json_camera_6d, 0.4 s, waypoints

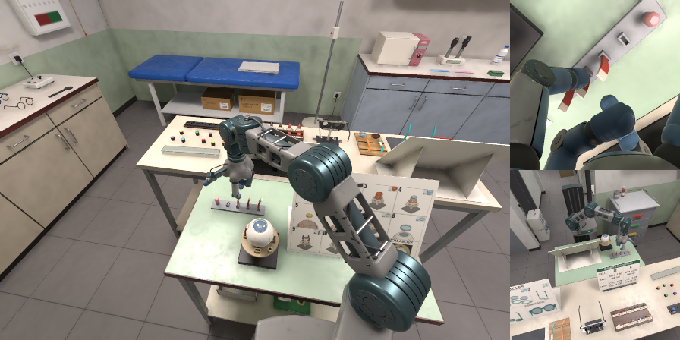R -57 74 800, 1 72 69, 15 -68 72, 25, tips 0 -22 157, 126 0 136, 0 22 158, 24 0 98. Base. Camera 733, 0 -72 -69
{"arm": {"position": [-0.057, 0.074, 0.800], "rotation": [-0.989, -0.099, 0.112, 0.149, -0.683, 0.715], "gripper": 0.025, "thumb": [0.000, -0.022, 0.157], "index": [0.126, 0.000, 0.136], "middle": [0.000, 0.022, 0.158], "ring": [0.024, 0.000, 0.098]}, "base": [0.000, 0.000, 0.000]}

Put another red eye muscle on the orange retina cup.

{"arm": {"position": [-0.058, 0.077, 0.813], "rotation": [-0.989, -0.102, 0.108, 0.148, -0.690, 0.709], "gripper": 0.026, "thumb": [0.000, -0.023, 0.157], "index": [0.125, 0.000, 0.137], "middle": [0.000, 0.022, 0.158], "ring": [0.024, 0.000, 0.100]}, "base": [0.000, 0.000, 0.000]}
